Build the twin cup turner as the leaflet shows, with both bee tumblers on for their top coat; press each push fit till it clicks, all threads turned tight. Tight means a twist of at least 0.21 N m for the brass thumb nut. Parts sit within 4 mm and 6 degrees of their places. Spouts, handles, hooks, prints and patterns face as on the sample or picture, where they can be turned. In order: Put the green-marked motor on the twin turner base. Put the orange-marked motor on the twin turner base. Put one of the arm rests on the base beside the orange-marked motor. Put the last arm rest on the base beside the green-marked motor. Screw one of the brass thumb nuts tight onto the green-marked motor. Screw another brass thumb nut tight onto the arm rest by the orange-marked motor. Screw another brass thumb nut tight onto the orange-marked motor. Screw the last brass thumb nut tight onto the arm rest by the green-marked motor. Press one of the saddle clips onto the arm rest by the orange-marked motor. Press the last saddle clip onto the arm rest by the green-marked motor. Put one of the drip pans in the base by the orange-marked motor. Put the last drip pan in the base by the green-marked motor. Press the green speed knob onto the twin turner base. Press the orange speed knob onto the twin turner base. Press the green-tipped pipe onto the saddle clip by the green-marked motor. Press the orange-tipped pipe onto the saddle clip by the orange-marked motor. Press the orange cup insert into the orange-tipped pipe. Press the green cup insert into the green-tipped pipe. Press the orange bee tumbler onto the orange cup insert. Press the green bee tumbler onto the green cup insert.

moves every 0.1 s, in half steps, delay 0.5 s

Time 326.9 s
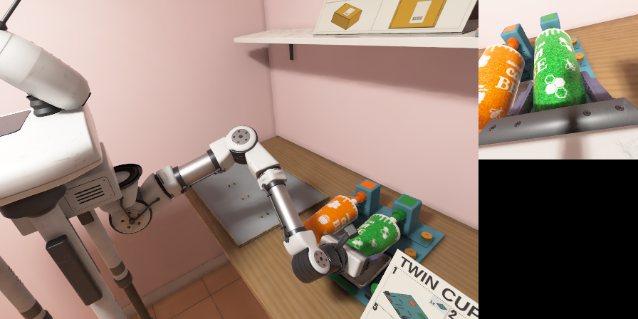C528 R564649386574543552558500418081e490580429

hold
R490482494
R479460487
R470442479
R466434475e487456494
R465430474e485452492
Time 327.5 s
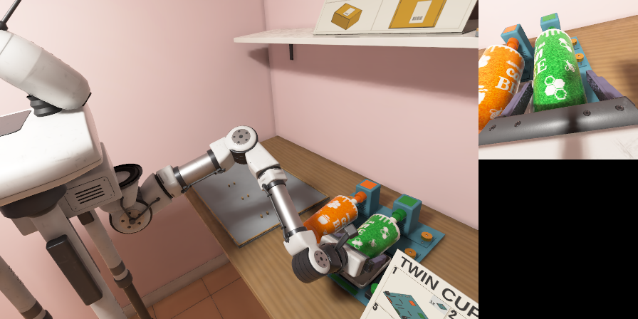C528 R565649386574543552558500419100e491580429

R466434475e485458492
R473448482e490472496
R481464488e496492502
R491480495e499502504
hold
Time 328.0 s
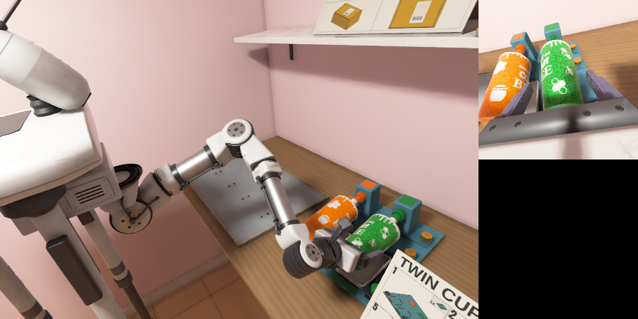C528 R559638382574543552558500418100e488573429

hold
hold
hold
hold
hold
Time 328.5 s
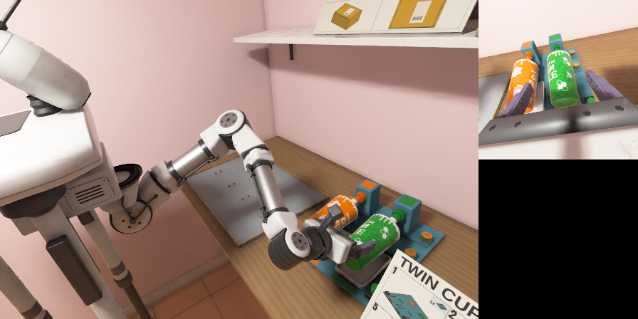C528 R552625378574543552558500418100e486567429

hold
hold
hold
hold
hold
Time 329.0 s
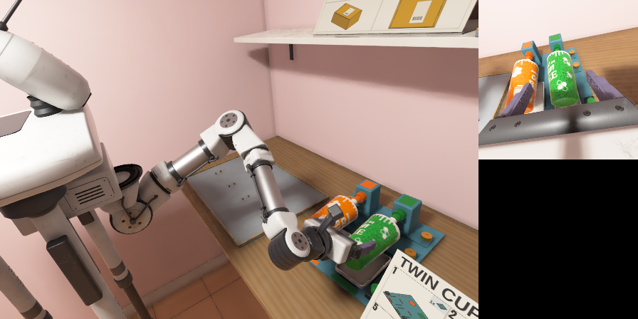C528 R552625378574543552558500419100e486567429

hold
hold
hold
hold
hold
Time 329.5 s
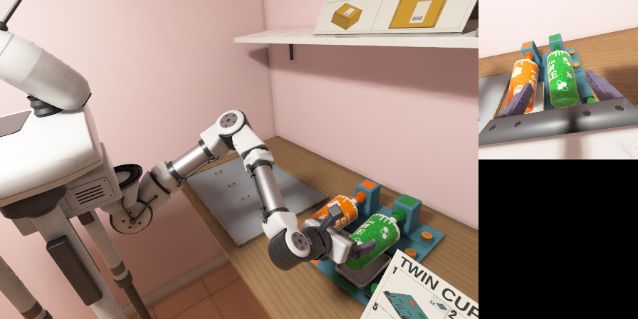C528 R552625378574543552558500419100e486567429

done
